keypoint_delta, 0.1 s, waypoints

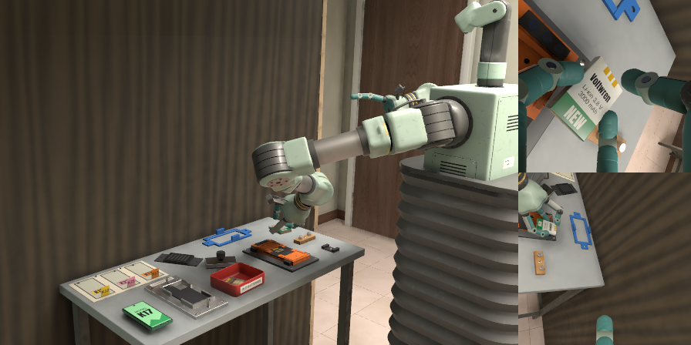R 344 257 1723, -92 32 -22, -27 -13 95, 142, tips 0 -82 147, 71 41 147, -71 41 147. L 70 569 1587, -41 67 62, -39 -74 54, 40, tips 0 24 144, 27 -12 145, -28 -12 145. Camera 648, 0 25 97, 100 -1 0

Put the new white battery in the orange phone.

R500500500 L510514442483514471480492492t500500500i491502497m510501497
